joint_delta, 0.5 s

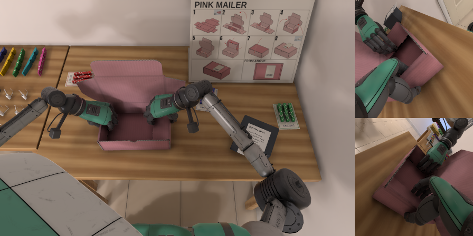R joints 50 38 -46 94 82 -71 -59, 507 -87 51, 13 5 -99, -3 100 4, 51, tips 15 13 125, 21 80 125, 4 79 125, -12 76 121, -28 78 109. L joints 55 44 -58 92 88 -64 -64, 500 110 19, 14 -1 -99, 8 100 1, 3, tips 16 -33 123, 22 -52 124, 5 -51 123, -12 -50 120, -27 -52 108. Torso joints 220. Base. Camera 110 -143 781, 49 0 -87, 0 -100 0

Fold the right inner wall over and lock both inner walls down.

R504495489498480499512495t500508499i500498500m500500500r500500500l500500500 L495497498490501502491497t501478492i498512495m500507496r500501499l500500501 B500500500
